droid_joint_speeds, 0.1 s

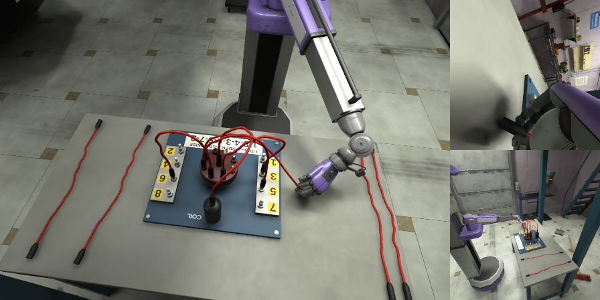R joints -23 73 255 -56 -71 55, 781 130 24, -13 -54 -83, 91 -39 11, 13, tips 15 33 123, 24 61 122, 6 60 123, -8 32 79, -18 32 70. Torso joints 715. Base. Camera 1218 -94 823, -57 -5 -82, -13 99 2

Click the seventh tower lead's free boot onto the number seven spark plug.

[0.00, 0.00, 0.000, 0.00, 0.00, 0.00, 0.87, 0.004, 0.041, -0.008, 0.000, 0.000, 0.000, 0.000, 0.000, 0.000, 0.000, 0.000, 0.000, 0.000, 0.000, 0.000, 0.000, 0.000, 0.000, 0.00]
